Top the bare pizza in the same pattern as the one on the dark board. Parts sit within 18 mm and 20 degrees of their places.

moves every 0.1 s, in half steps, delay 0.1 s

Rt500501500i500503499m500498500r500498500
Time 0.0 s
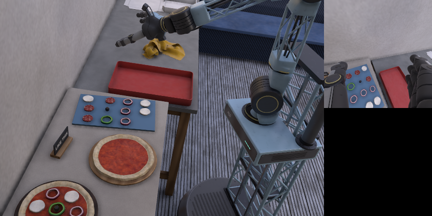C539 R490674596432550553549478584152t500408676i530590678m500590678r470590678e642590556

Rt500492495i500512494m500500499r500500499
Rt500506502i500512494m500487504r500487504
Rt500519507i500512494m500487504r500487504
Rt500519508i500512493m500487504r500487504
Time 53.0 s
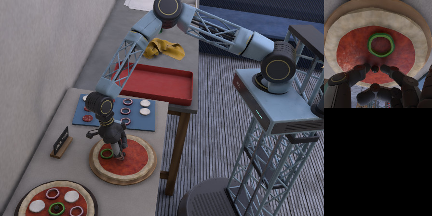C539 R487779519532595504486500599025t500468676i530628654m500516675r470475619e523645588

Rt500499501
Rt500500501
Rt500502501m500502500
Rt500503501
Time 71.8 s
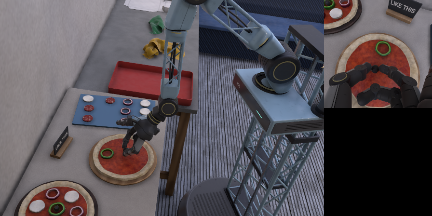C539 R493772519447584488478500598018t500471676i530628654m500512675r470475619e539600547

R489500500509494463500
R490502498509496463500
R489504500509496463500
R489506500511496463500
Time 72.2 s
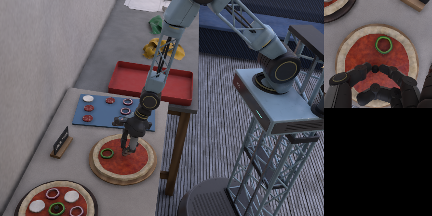C539 R491772519471595492474500597018t500471676i530628654m500512675r470475619e544596538

R491506501511496463500
R493508501511496468500
R493510501510498472500
R495512502508498475500
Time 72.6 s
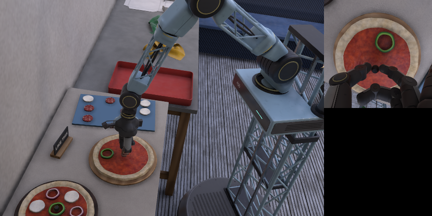C539 R490774519498600499471500596018t500471676i530628654m500512675r470475619e544603520

R495512502507498479500
R496516500506498485500
R497520501504498491500
R500518500
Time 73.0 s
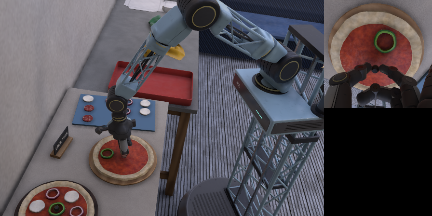C539 R489776520511599504470500595018t500471676i530628654m500512675r470475619e541609517

R502516501501500498500
R500508500
hold
hold
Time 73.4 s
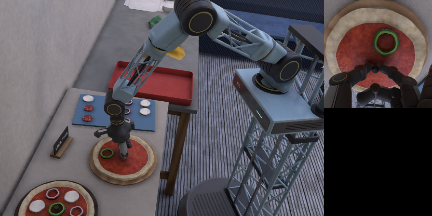C539 R489779519513599505470500595018t500471676i530628654m500513675r470475619e540612516

hold
Rt500497500m500502500
hold
hold
Rt500497500m500502500
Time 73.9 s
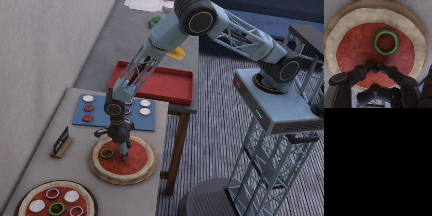C539 R489779519513599504470500595021t500470676i530628654m500514675r470475619e540612516

Rt500497500
hold
Rm500502500
Rt500500501
Rt500501501
Rt500502501m500502500
Rt500503501
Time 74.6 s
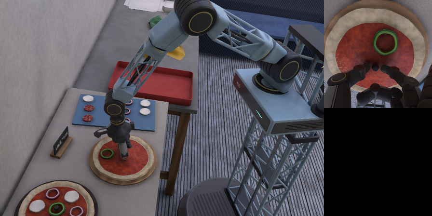C539 R489779519513599504470500595025t500469677i530628654m500517675r470475619e540612516

Rt500503500
Rm500502500
R499498502t500502498m500503499
R499488502t500501498m500503499
R500474500499502502500t500500499m500504500
R498462499498504510500m500508502
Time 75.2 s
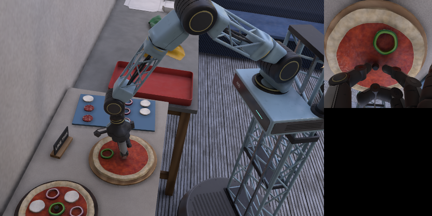C539 R489778519513599504470500595026t500472675i530628654m500521674r470475619e540611516

R496460500497506518500m500508502
R491468501496506526500m500508502
R489478500496508531500m500505502
R489484500495510533500
